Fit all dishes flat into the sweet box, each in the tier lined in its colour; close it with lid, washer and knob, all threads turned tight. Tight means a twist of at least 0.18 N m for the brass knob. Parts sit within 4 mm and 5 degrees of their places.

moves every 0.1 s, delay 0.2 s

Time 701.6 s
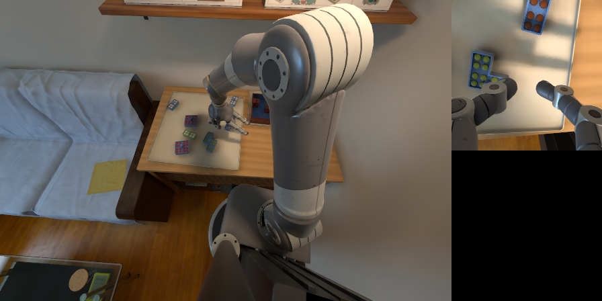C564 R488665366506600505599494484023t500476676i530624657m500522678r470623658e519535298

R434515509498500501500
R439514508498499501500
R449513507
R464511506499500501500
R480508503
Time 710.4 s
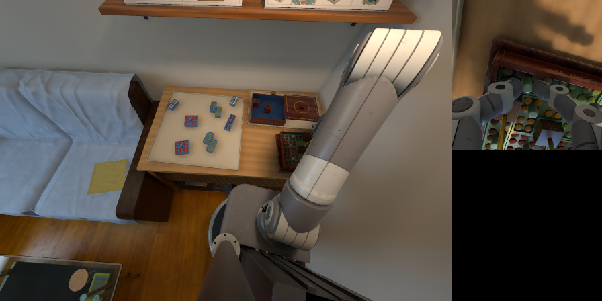C564 R624678356500600494519494402012t500482676i530603673m500517678r470595676e569543311

Rt500498500i500501500r500504498
Ri500510494m500501500r500513493
R500498500t500498500i500512492r500516491
R500496500i500516488r500516490
R500491500t500499500i500511491r500514491
R500484500i500509492m500501501r500511492
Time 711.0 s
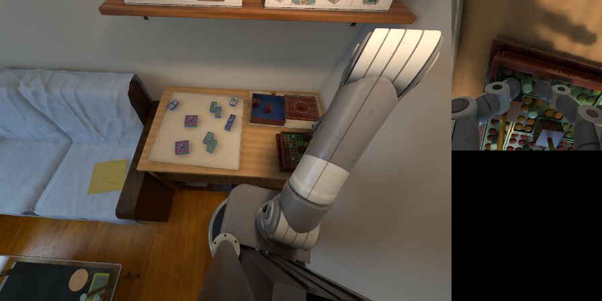C564 R624678356500600494519494402016t500479676i530612668m500519677r470609669e568542311

R500483500i500506495r500509493
R499488500
R500494500
R500498500r500502498
hold
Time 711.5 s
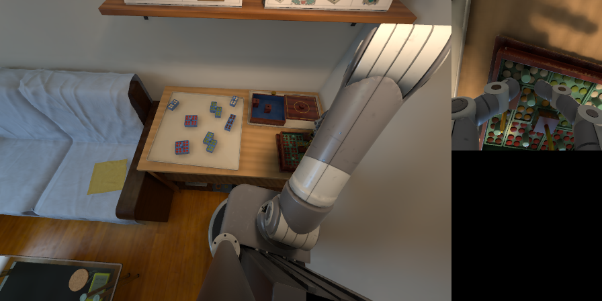C564 R624671356500600495519495402018t500479675i530625657m500520678r470623658e567540308

hold
hold
hold
R499501500
hold
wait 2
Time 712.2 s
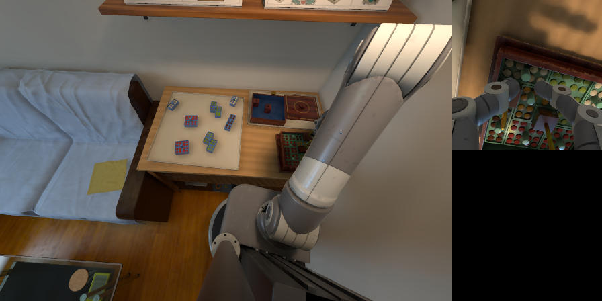C564 R623671356500600494519494402018t500479675i530625657m500520678r470625657e567540308

Rt500496502i500499501m500503501r500498502
Rt500480507i500491507m500520505r500491508
Rt500459507i500482513m500537505r500479515
Rt500441501i500472517m500556501r500474517
Rt500448496i500475514m500551496r500477513
Ri500483509m500534494r500484508
Rt500482495m500517495
